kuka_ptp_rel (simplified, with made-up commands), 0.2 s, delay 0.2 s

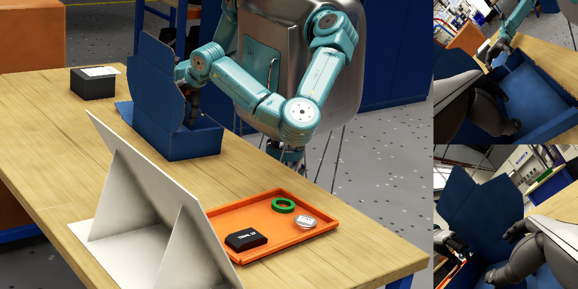R joints -7 35 -13 114 121 -29 -10, 398 -117 87, 1 100 -9, 100 -1 8, 69, tips 17 5 125, 21 89 125, 5 89 125. L joints 56 35 -51 117 74 -80 -18, 412 70 105, 0 2 -100, -11 99 2, 25, tips 15 -19 124, 15 -75 125, 6 -43 74. Torso joints 269. Base. Camera 1207 1557 765, -48 -78 -40, -87 48 9

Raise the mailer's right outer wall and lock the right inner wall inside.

R: PTP_REL {A1 2.57, A2 12.11, A3 0.90, A4 2.09, A5 -3.24, A6 -2.39, A7 5.40}
R: GRIP(69.8)
R: SET_thumb({thumb_x 0.1, thumb_y -1.2, thumb_z -0.5})
L: PTP_REL {A1 -3.29, A2 -0.08, A3 -1.69, A4 -2.72, A5 -2.76, A6 3.84, A7 -2.84}
L: GRIP(25.3)
